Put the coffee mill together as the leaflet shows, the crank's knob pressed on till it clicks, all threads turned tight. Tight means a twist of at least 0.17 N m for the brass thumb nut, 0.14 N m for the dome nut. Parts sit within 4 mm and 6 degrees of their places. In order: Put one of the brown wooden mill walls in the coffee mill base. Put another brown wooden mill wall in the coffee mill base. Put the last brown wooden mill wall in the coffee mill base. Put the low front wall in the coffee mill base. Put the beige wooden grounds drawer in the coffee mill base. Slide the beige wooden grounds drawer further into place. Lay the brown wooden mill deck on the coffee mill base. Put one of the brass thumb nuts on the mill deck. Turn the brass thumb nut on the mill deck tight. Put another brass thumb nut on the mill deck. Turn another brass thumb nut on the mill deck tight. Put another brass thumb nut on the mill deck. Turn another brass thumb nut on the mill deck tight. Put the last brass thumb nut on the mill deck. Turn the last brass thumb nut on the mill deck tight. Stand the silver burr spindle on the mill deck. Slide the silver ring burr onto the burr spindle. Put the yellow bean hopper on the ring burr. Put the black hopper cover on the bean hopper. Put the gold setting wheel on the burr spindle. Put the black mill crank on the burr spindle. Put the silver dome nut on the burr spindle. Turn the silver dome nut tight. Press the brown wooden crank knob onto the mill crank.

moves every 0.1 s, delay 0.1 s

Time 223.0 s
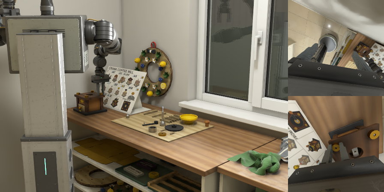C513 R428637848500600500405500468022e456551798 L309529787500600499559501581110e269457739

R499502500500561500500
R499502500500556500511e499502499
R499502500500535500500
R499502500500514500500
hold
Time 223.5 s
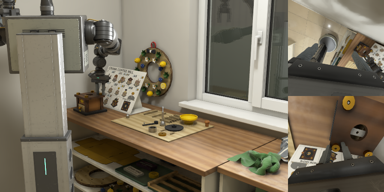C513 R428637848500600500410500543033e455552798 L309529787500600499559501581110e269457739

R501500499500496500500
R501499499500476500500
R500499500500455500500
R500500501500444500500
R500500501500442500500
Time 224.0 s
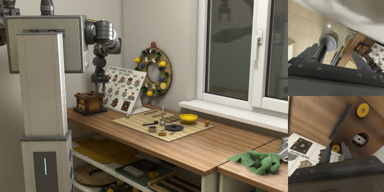C513 R428637848500600500401500489033e455550798 L309529787500600499559501581110e269457739

R500500500500443500500
R500500500500442500500
R501499500500442500500e501488503
R500499500500443500500
R501500500500442500500
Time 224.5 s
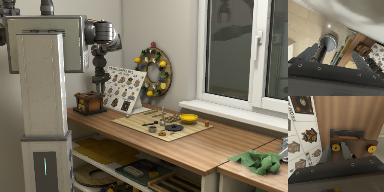C513 R428637848500600500462500407033e456545799 L309529787500600499559501580110e269457739

R500500500500443500500
R500500500500443500500
R500500500500442500500
R500499500500442500500
R500499500500443500500e497486502
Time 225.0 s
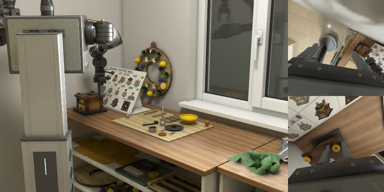C513 R428637848500600500554500416033e455541800 L309529787500600499559501581110e269457739

R499500500500443500500
R500500499500443500500e499493501
R500500500500442500500e500497499
R501500500500442500500e501498499
R500500500500442500500e500500500
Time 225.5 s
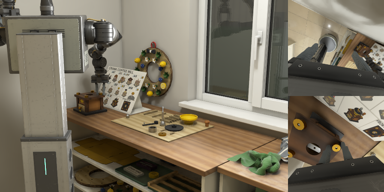C513 R428637848500600500599500517033e454536801 L309529787500600499559501581110e269457739

R500500500500441500500e501501499
R500500500500442500500e500500500
R500500500500446500493e501501499
R500500500500465500500
hold
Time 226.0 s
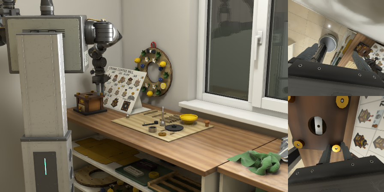C513 R428637848500600500545500590033e454537801 L309529787500600499559501581110e269457739

R500500499500498500500
R500500499500500500493
hold
R500500500500500500493
hold
R500500500500500500493
hold
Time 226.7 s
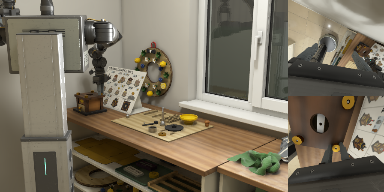C513 R428637848500600500543500590023e454537801 L309529787500600499559501581110e269457739

hold
R500500500500524501500
R500500500500548501500
R500500500500557500500
R500500500500558500500
R500500500500557500500
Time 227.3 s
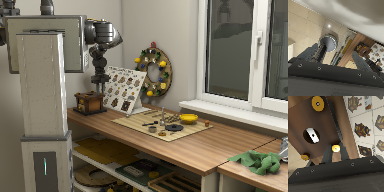C513 R428637848500600500593500536023e455541800 L309529787500600499559501581110e269457739

R500499500500559500500
R499499499500558500500
R499500499500557500500
R499500499500558500500e500505498
R499499500500557500500e500501499
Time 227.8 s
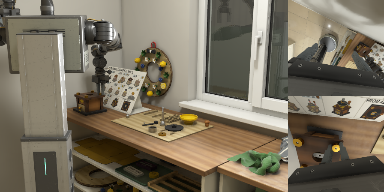C513 R428637848500600500576500435022e455546799 L309529787500600499559501580110e269457739

R499499500500558500500e500499499
R499499500501557500500
R499499500501557500500
R499499500501559501500
R499499500501559501500
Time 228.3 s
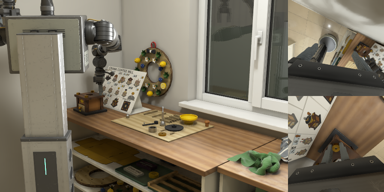C513 R428637848500600500480500402022e456549799 L309529787500600499559501580110e269457739

R499499500500559500500
R499499501500558500500
R499499501500557500500
R499499501501558500500
R499499501501558500500
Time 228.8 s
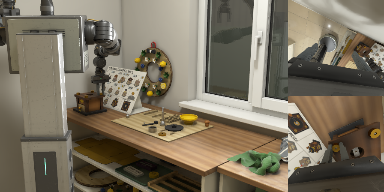C513 R428638848501600500404500472022e455553797 L309529787500600499559501581110e269457739

R499499501501558500500
R499499501501554500511e501502499
R500499501501534500500
R500499501501512500500
hold
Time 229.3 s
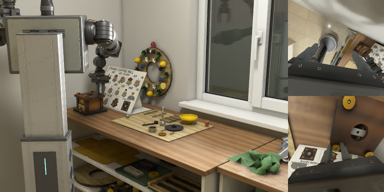C513 R428637848500600500410500543033e455554797 L309529787500600499559501581110e269457739

R500501500500496500500
R500500500500476500500
R500500500500455500500
R500500499500444500500
R500500499500442500500e501491504
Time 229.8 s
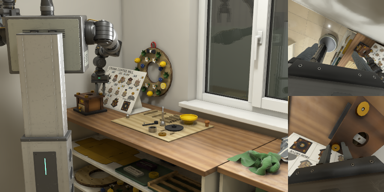C513 R428637848500600500401500490033e455553798 L309529787500600499559501581110e269457739

R500499500500442500500
R501499500500441500500
R501500500500442500500
R500500500500442500500e499488504
R500500500500443500500
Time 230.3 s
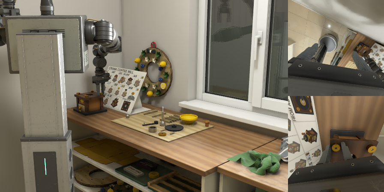C513 R428638848500600500462500407033e456548799 L309529787500600499559501580110e269457739

R500499500500443500500e499484504
R500499500500442500500
R500499500500442499500
R500500500500443500500
R500500500500442500500
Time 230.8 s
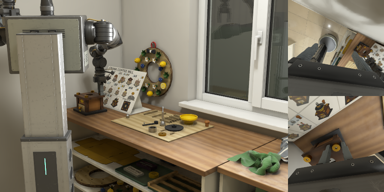C513 R428637848500600500562500422033e455541800 L309529787500600499559501581110e269457739

R500500499500441500500
R499499500500442500500
R500500500500443500500e499493500
R500500500500442500500e500496499
R500500500500442500500e501499499
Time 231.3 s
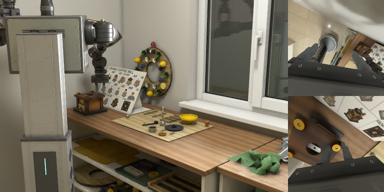C513 R428637848501600500598499518033e454537801 L308529787500600499559501580110e269457739

R500499500500442501500e502500500
R501500500500443500500e502500499
R501500500500446500493e501502500
R500500500500466500500
R500500500500487500500
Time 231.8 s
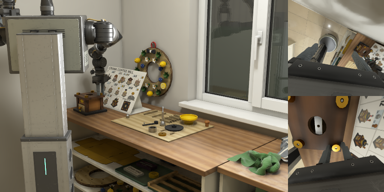C513 R428637848500600500547500588028e454537801 L309529787500600499559501580110e269457739

R500500500500498500493
hold
R500500500500501500493
hold
R500500500500500500493
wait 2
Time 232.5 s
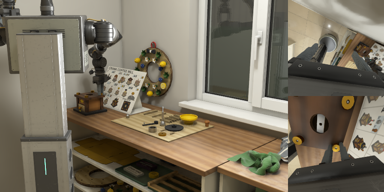C513 R428637848500600500543500590022e454537801 L309529787500600499559501580110e269457739

R500500500500524500500
R500500500500548500500
R500500500500557500500
R500500500500558500500
R500500500500558500500
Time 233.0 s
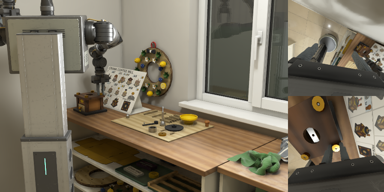C513 R428637848500600500594500535022e455541800 L309529787500600499559501580110e269457739

R500500500500558500500
R499500499500558500500
R499500499500559500500
R499500499500558500500e501504498
R499500499500558500500
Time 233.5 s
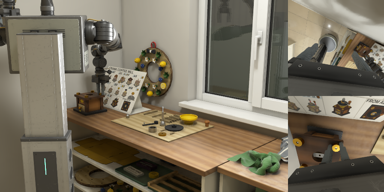C513 R428637848500600500575500434022e455546799 L309529787500600499559501580110e269457739

R499500500500557500500e500499499
R499500500500558500500
R499500500501557500500
R499500500501559500500
R499500500500558500500
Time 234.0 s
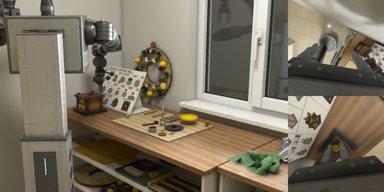C513 R428637848500600500479500402022e456549799 L309529787500600499559501580110e269457739

R499500500500558500500
R499500501501557500500
R499499501501557500500
R499499501501558501500
R499499501501558500500
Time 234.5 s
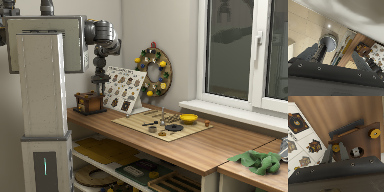C513 R428637848500600500408500461022e455552798 L309529787500600499559501580110e269457739

R499499501501558500500
R499499501501555500511
R499499501501534500500
R500499501500513501500
R501500500500502500500
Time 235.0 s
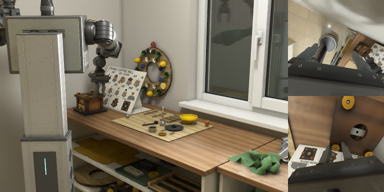C513 R428637848500600500410500543033e455555797 L309529787500600499559501581110e269457739

R500500500500496500500e501496500
R500500500500476500500
R500500500500454500500
R500500499500444500500
R500500500500443500500e503491501
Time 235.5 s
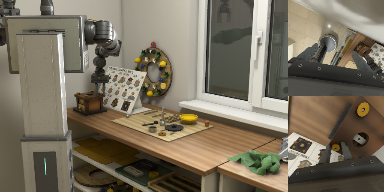C513 R428637848500600500401500490033e455553798 L309529787500600499559501581110e269457739

R500500500500442500500
R501500500500442500500
R500499500500441500500
R500499500500442500500
R500500500500443500500e501489502
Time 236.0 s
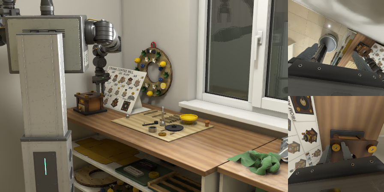C513 R428637848500600500462500407033e455548799 L309529787500600499559501580110e269457739

R500500500500443500500
R500500499500442500500
R500500500500441500500
R501500500500441500500
R500499500500442500500
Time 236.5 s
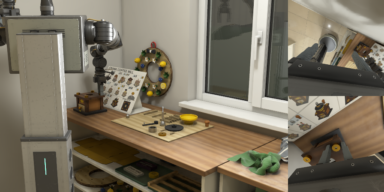C513 R428637848500600500563500423033e455543800 L309529787500600499559501581110e269457739

R500499500500443500500
R499499500501443500500
R499500500500443500500
R500500500500442500500
R500500500500443500500e499494500
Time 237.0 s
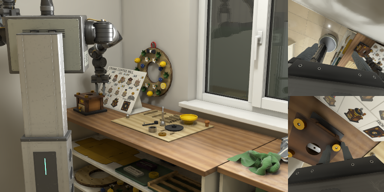C513 R428637848500600500598500518033e454537801 L309529787500600499559501581110e269457739

R501500500500442500500e501499500
R501500500500442500500e501500500
R501500500500446500493e501499500
R500500500500466500500
hold
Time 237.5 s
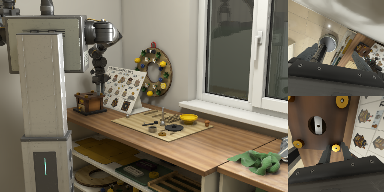C513 R428638848500600500544500590033e454536801 L309529787500600499559501580110e269457739

hold
R500499500500500500493
hold
R500499500500500500493
hold
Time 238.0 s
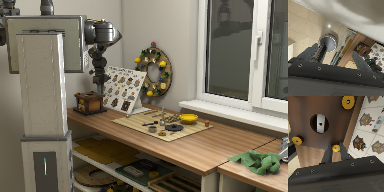C513 R428637848500600500543500590023e454536801 L309529787500600499559501581110e269457739

R500499500500500500493
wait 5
R500498500
hold
hold
R500498500500523500500
R500498500500546500500
R500498500500555500500
R500498500500555500500
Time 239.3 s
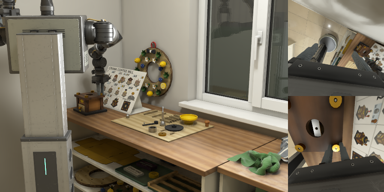C513 R428637848500600500576500565022e455539800 L309529787500600499559501580110e269457739

R500498499500556500500
R500498499500556500500
R499498499500556500500
R499498499501556500500
R499498499501555500500
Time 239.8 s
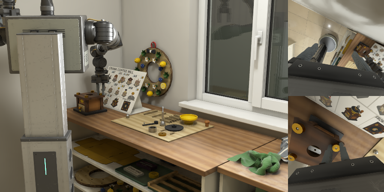C513 R428638848500600500595500467022e456545799 L309529788500600499559501580110e269457739

R499498499500555501500e501504500
R499498499500555501500e501499501
R499498500500556500500e499497500
R498498500500556500500e500498499
R498498500501556500500e501499500
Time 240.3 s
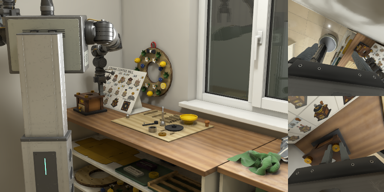C513 R428638848500600500521500402022e455546799 L309529787500600499559501580110e269458739

R498498500501556500500e501499500
R499498500500556500500e500499499
R499498500500556500500e501499499
R499498501501554500500
R499498501501544500500e502498500
